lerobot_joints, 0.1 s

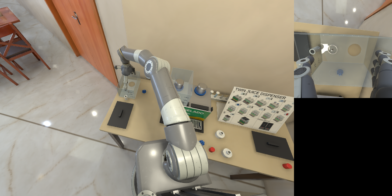R joints -2 74 34 48 -58 79 26, 773 199 116, -1 1 -100, 94 -33 -2, 152, tips 0 -99 170, 30 103 172, 0 103 172, -30 103 172. Torso joints 823. Base. Camera 11 146 921, 56 -8 -82, -15 -99 0
{"j1.pos": -1.9, "j2.pos": 74.2, "j3.pos": 34.4, "j4.pos": 47.8, "j5.pos": -57.9, "j6.pos": 78.7, "j7.pos": 26.1, "grip.pos": 100, "thumb_x.pos": 0.0, "thumb_y.pos": -98.7, "thumb_z.pos": 170.3, "index_x.pos": 30.3, "index_y.pos": 102.8, "index_z.pos": 172.1, "middle_x.pos": 0.0, "middle_y.pos": 102.9, "middle_z.pos": 172.0, "ring_x.pos": -30.3, "ring_y.pos": 103.1, "ring_z.pos": 172.0, "t1.pos": 823.3, "forward.pos": 0.0, "left.pos": 0.0, "turn_left.pos": 0.0}

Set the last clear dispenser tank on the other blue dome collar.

{"j1.pos": -1.6, "j2.pos": 72.7, "j3.pos": 34.5, "j4.pos": 49.4, "j5.pos": -57.8, "j6.pos": 78.2, "j7.pos": 26.8, "grip.pos": 100, "thumb_x.pos": 0.0, "thumb_y.pos": -120.5, "thumb_z.pos": 156.0, "index_x.pos": 30.3, "index_y.pos": 115.7, "index_z.pos": 163.8, "middle_x.pos": 0.0, "middle_y.pos": 115.8, "middle_z.pos": 163.8, "ring_x.pos": -30.3, "ring_y.pos": 115.9, "ring_z.pos": 163.7, "t1.pos": 823.4, "forward.pos": 0.0, "left.pos": 0.0, "turn_left.pos": 0.0}
